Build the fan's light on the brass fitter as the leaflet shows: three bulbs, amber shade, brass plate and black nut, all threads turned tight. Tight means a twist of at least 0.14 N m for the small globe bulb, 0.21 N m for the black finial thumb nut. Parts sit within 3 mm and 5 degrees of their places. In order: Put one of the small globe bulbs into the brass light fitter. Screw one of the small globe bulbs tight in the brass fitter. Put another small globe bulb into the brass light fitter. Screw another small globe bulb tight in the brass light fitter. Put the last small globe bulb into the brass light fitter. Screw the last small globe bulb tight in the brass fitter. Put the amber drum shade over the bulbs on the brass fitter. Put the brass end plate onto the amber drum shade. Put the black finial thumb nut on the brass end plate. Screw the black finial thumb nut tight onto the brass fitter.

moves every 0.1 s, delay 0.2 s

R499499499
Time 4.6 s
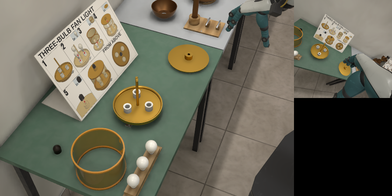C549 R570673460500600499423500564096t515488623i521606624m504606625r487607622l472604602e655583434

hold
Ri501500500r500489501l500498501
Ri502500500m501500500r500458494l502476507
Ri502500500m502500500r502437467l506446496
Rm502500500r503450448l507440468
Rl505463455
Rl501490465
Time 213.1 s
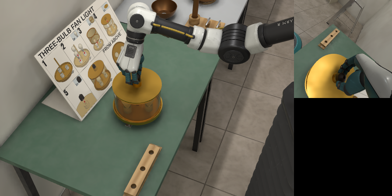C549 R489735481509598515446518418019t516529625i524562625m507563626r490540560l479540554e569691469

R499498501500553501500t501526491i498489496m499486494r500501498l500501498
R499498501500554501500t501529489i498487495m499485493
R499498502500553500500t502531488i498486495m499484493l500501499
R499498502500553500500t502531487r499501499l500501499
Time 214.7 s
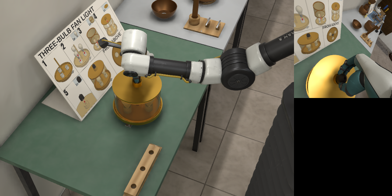C549 R488735482492598484534517592017t505529624i524557624m506564625r490543556l478542551e562691446

R504498500499519498500t520533487i498494497m499482492
hold
Rt522533486
hold
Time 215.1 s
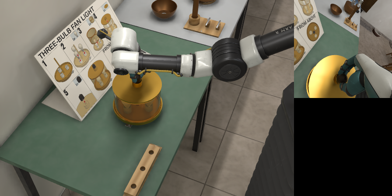C549 R489735482489599488560517578017t505529623i523557623m506564625r490543556l478542551e557684447

Rt513519495i499496499m500490496
R503498500499500500500t500502500i500499500m500499500
Rt498498500i500501500m500502500
Rt499497500i500504500m500504500
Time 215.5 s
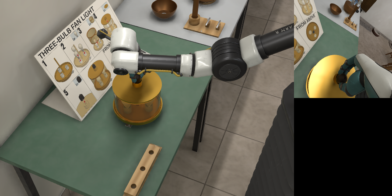C549 R489735482488599487560517578018t506528624i524558624m506564625r490543556l478542551e557684447

R502498499500493499500t502495499i500508500m500507500r500499502l500499501
R501498499500477499500t507497500i500510501r500498504l500499503
R500498498500463499500t510499500i500506501m500501500r500497505l500499503
R501498498500458500500t508501501i500503501r500499506l501499505
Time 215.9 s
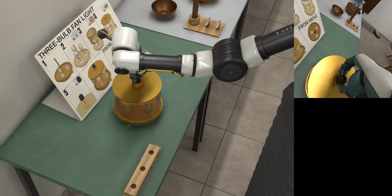C549 R489735483491599485548517586031t507522623i524566624m506570625r490542558l478541552e559687447

R500498498500457500500l500500503
R500499499500457500500t501502500r500500504l500500503
R500499499500466500500
R501498499501481500500t500502500r500500502l500500502
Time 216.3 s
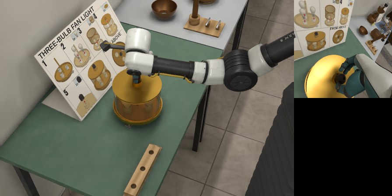C549 R489735482502599483489517598031t515523624i524569625m506569625r490541564l478540557e568697447

Rr500500501
Rt500503500l501500501
hold
R501499499t500501500i500496500m500495500l501499501
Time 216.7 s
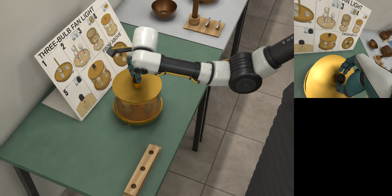C549 R489735482505599484473516595031t515523625i524569625m506569625r490540566l478540559e571699448

hold
Ri500496500m500495500
Ri500496500m500495500
Ri500496500m500495500
Ri500496500m500495500
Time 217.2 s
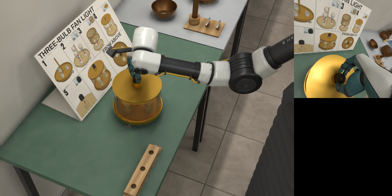C549 R489735482505599484473516595026t515523625i524565625m506564625r490540566l479539560e571699448

Ri500495500m500499500
Rt500503499i500499500m500499499
Rt501514497i499496498m500494497r500500499l500500499
Rt502523494i498492497m500490496r500500497l500500497
R501498499500504500500t502524493i498490496m500489495l501500497
R501498499499512500500r500500497
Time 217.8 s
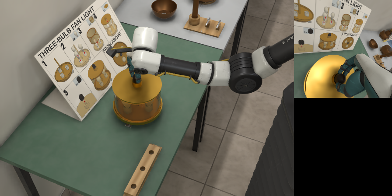C549 R489735482505599484473516595020t515525624i524561625m506560625r490540565l479539558e571699448

R501498499499519500500t503524493i498490497m499488495r500500497l501501498
R502498499500521500500t504526492i498490496m499486494l500500498
R502498499500521500500t507529490i498489496m499485493r500500497l500500498
R502498499500522500500t509531489i498488495m499483492l500500498
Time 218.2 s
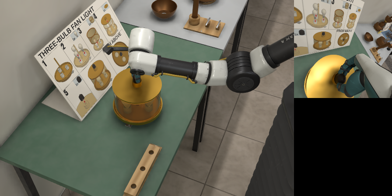C549 R489735482501599483495517598019t511526624i523559625m507561626r490540561l479540555e568697447

R502498499500522500500t511532489r500501497l500501498
R501498499499522500500t513532489m497482491l500501498
R501498499499521500500t516532489i498489496r500501498l500501498
R501498500499522500500
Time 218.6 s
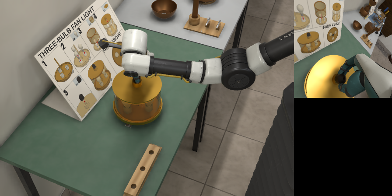C549 R489735482495599484526517595018t506526624i523558624m508561626r490541558l479540553e563692446

R502498499500522500500t520532488r500501499l500501499
R503498499500522500500
R503498498499518500500i499493497r499501499
R503498499499510500500m498480490r499501499
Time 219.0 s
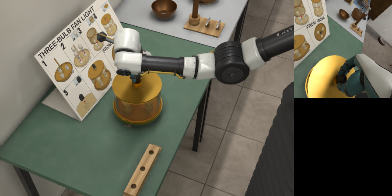C549 R489735482491599487553516583018t510526624i523556624m507562626r490542557l478542551e558686446

hold
hold
R501497501500501501500i497488496m505486494r500501500
hold
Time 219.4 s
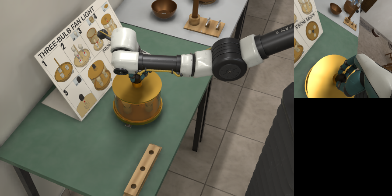C549 R489735482490599487560517578015t516528624i525558624m500557624r490542556l478542551e557684447

Rt507530488i496486495m504487494
R498498503t502517495i497491497m501492496
Rt498502500i499498499m498498499
Rt499498500i500501500m498501500
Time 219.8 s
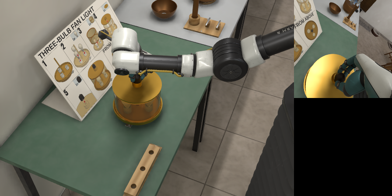C549 R490735481490599487561517578017t518527624i525560625m504559625r490543556l478542551e557684447

Rt500497500i500504500m499504500
R499498501500492501500t501496499i500509500m499509500r500499501l500499501
R499497500500476501500t500497500i499508500m501510500r500498504l501498503
R500498499500463500500t499500500m503508500r500499504l501498505
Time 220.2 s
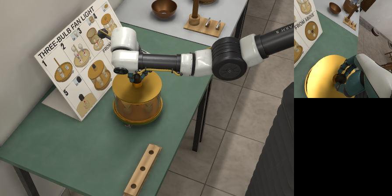C549 R489735483490599486557517580026t517523624i525564625m502563625r490543556l478541551e557685447

R501498498501457500500t499502500m503503500r500499503l500500504
R501498498501457500500t499503500m503500500r500498504l500500503
R500498498500457500500r500498504
R500498498500465500500t499502500l500500502
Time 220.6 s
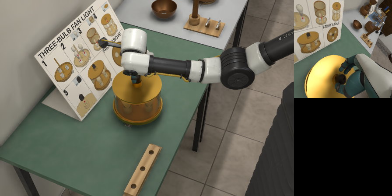C549 R489735482499599483504517598032t516522624i524569625m505570625r490540561l478540556e566695447

R500498499500481500500r500500502
hold
Rt499502500r500501501l501500501
Rr500501501
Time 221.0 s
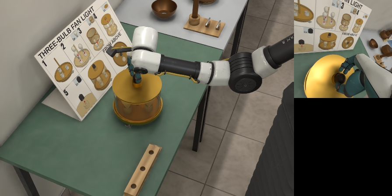C549 R489735482505599484472517595031t515523625i524569625m506570625r490539565l478540558e571699448

Rt500501500i499496500m500496500l501499501
hold
Ri500495500m500496500
Ri500496500m500496500
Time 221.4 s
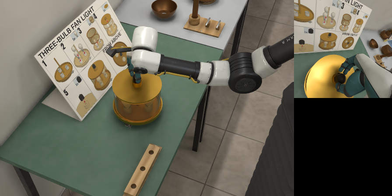C549 R489735482505599484473517595028t515524625i523566625m506567625r490540566l479539559e571699448

Ri500496500m500496500
Ri500495500m500496500
Ri500495500m500496500
Rt500502500i500499500m501500500
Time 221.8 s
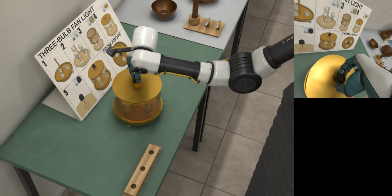C549 R489735482505599484473517595023t515523625i524561626m506562625r490540566l479539559e571699448

Rt501512497i499497498m500497498r500500499l500500499
Rt502522494i498492497m500492496r500500497l500500497
R502498499500504501500t503530490i498487495m499488494
R502498500500512501500m499488494r500500497l501501497
R502498500500519500500t503529490i498486495m499486494r500500497l501501498
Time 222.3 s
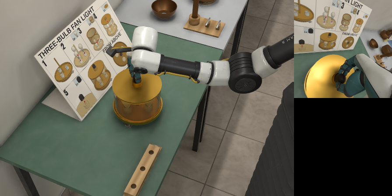C549 R489735482505599483473517595020t515526624i523560625m507561625r490540564l479539557e571699448

R502498500500522500500t504531489l501501498
R502498500500522500500m499485494r500500497l500500498
R502498500500521500500t508531488l500500498
R502498500500521499500t510532488m499484493r500501497l500500498
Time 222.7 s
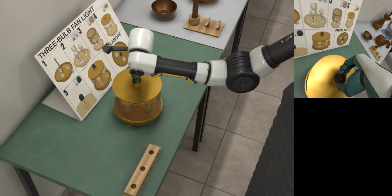C549 R489735482499599483499517599018t511526624i524558625m507562625r490540561l479540555e567696447

R503498500500522499500
R503498500500522500500t515531488m499483492r500501498l500501498
R503498500499522500500
R503498500499522500500t520531489r500501499
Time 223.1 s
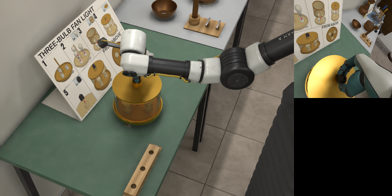C549 R489735482495599485529516594017t505527623i525556624m507562625r490541558l479540552e562691446

R503498499499523500500t522531488
R501498500499519500500
Rt523531488i496488495r499501499l500501500
Rt525531488
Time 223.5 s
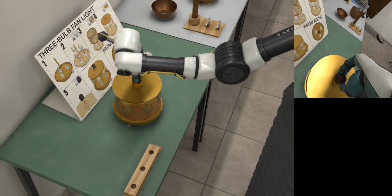C549 R490735482490599487556517581015t505528623i525557624m507561625r490542556l478541551e557685447

hold
R499497500500502501500
hold
Rt525532487i497487494m498484491r500501500
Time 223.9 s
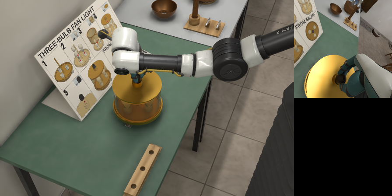C549 R490735482490599487560517578016t504528623i524557625m508561625r490542556l478542551e557684447

R499498500499501500500t515518496i498493497m498491496
Rt502502500i500499500m500499500r500499500
Rt500498500i500502500m500502500r500499500
Rt501496500i500504500m501504500
R500498500500492500500t505494500i500510500m500507500r500500502l500499501
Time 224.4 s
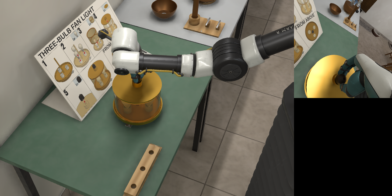C549 R490735482490599487560517578018t502527623i524558625m507562625r490542556l478542551e557684447

R500497499500476500500t510496501i500510500m499507500r500500504l500498503
R500498498500463500500t513498502i500507501m499504501r500499503l501498506
R500498498500458500500t509502501r500499506l501499503
R500498498500457500500t503503500r500499505l500500502
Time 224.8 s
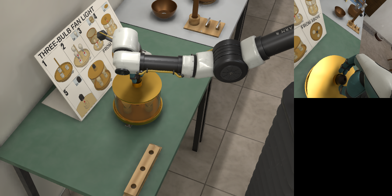C549 R489735482493599485542517589032t509521623i524568625m507569625r490542559l478541553e561690446

R500498499500457500500t500503500r500499505l500500502
R500498499500465500500r500500502
R500498499500481501500r500500502
Rr500500501l501500501
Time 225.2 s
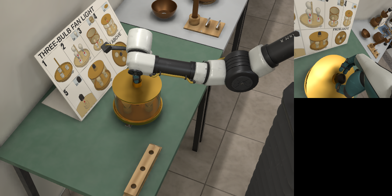C549 R489735482503599483482517597031t515523624i524569626m507570626r490540565l478540557e570699448

Rt500502500
Rl500500501
Rt500501500i500494500m500494500l500499501
hold
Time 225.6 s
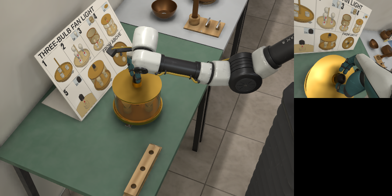C549 R489735482504599484473517595031t515523625i524569626m507570626r490540566l479540558e571699448

Ri500494500m500494500
Ri500494500m500494500
Ri500494500m500494500
Ri500494500m500498500
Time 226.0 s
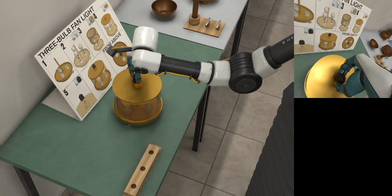C549 R489735482504599484473517595024t515523625i524562626m507562626r490540566l478539559e571699448

Rt500506499i499497499m499496498
Rt501519496i498493497m499491496r500500498l501500499
Rt503529491i497488495m499487494r500500497l501500497
Rt502524493i498489496m499488495r500500497
R502498499500504500500r500500497l501500497
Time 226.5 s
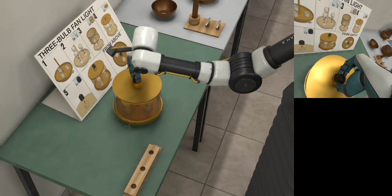C549 R489735482504599484473517595019t515525624i523559626m506560626r490540564l479539557e571699448

R502498499500512500500m499488494r500500497
R502499499500519500500t502525491i498488495m500486493r500500497l501501498
R503498499500521500500t504528490i498487494m500485492r500500497l500500498
R503498499500521500500t506531489i497486494m499483492l500500498
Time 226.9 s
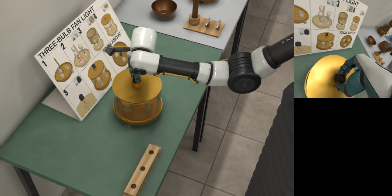C549 R489735482501599483487517598019t513526624i524558625m506561626r490540561l479539555e569698447

R502498499500522499500t508531489i497487495r500501497l500500498
R502498500499522499500l500501498
R503498500499522500500t512531489m499482491
R503498499500522500500t515531489i497489495m499481491r500501499l500501499
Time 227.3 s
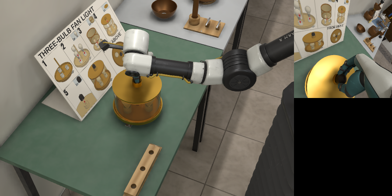C549 R489735482497599484518517597017t507526623i524556625m506562626r490541558l479540552e564693446

R503498499500522500500
R503498499499522500500t519531489m498482492r499501499l500501499
R503498499499523500500t522531489m497481491r499501499
R501498499499519500500
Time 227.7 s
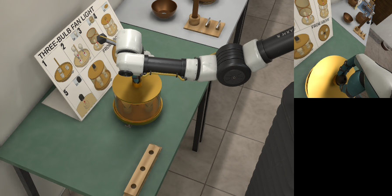C549 R489735482492599486547516587016t504527623i524556624m508561625r490541557l478541551e560688446

Rt523531489i496488495r500501499
Rt524531488i496487494m500484492
hold
hold
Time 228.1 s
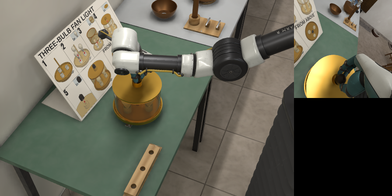C549 R490735482490599487560516579015t504528623i524557625m504560625r490543556l478541550e557684447

Rt515518496i498492497m501491496
Rt501502500i500499500m500499500
Rt500498500i500502500m500502500
Rt501496500i500504500m499504500
Rt504492500i501512500m500510500r500499502l500499501
Rt509481501i500525500m501523500r500499504l500498505
Rt510485501i499520500m501525499r500497505l500499504
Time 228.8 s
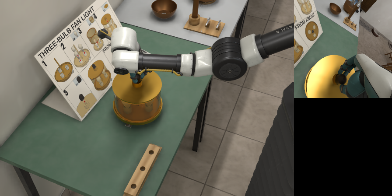C549 R489735482490599487560517578026t504523623i524563625m504564625r490542556l478541551e557684447

R502496499t507493501i499511500m502512499r500499506
R502488499500497501500t504501500m501500500l501499504
R501478499501491500500r500501503l501499504
R498469499501478500500t501502500r500500502l501499504
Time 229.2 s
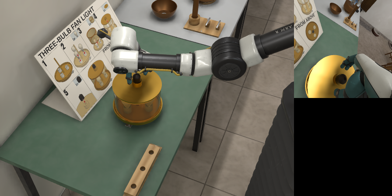C549 R489733482489598486559517579058t514510624i524582625m506584625r490540563l478540556e557684447

R496463498501467500500m501499500r500500502
R497466499501466500500
R499469500501469500500r500500501
R501464501500466499500
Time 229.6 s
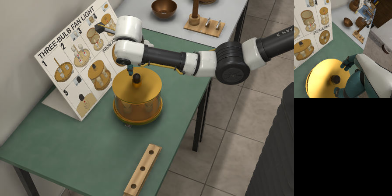C549 R488720482495599485524516596055t515512624i524582625m506582625r490540565l479539559e560689447

R503457499499462499500
R504463498499466500500
R504477498500475500500
R502488498500486499500
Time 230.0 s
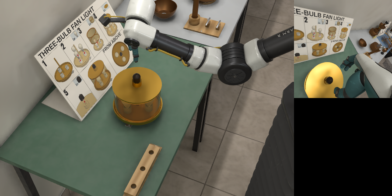C549 R489705482504599484475517595055t515512624i524582625m507582625r490540566l479539560e562691449

hold
R501498499500499500500
R501498499
hold
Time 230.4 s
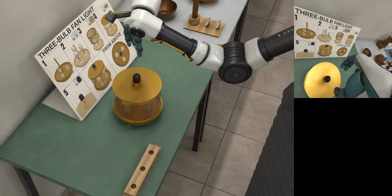C549 R489703482507599484463517591055t515512624i524582625m507582625r490540566l479539560e563691450

hold
hold
hold
hold
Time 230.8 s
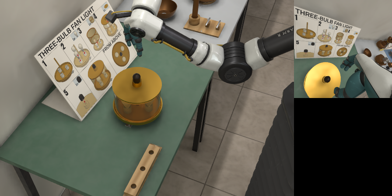C549 R489703482506599484463517591055t515512624i524582625m507582625r490540566l479539560e563691450

hold
hold
hold
hold
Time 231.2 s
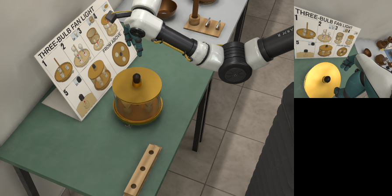C549 R489703482506599484463517591055t515512624i524582625m507582625r490540566l479539560e563691450

done
